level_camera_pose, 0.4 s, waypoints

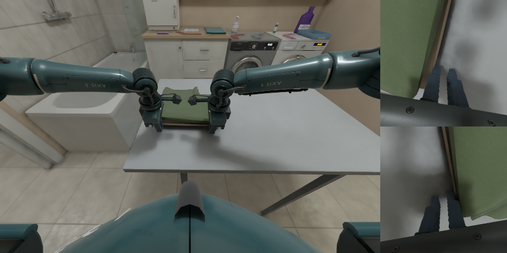R 89 368 356, -1 99 14, 2 -14 99, 13. L -125 368 366, 1 99 15, -1 15 -99, 13. Base. Head 0 45. Camera 1195, 0 71 71, 100 0 0
R522592339499599514502486599013 L469592341501599515499515401013 B500500500 E500500

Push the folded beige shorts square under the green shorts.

R522592342499599514501486599014 L469592343500599515499515401013 B500499500
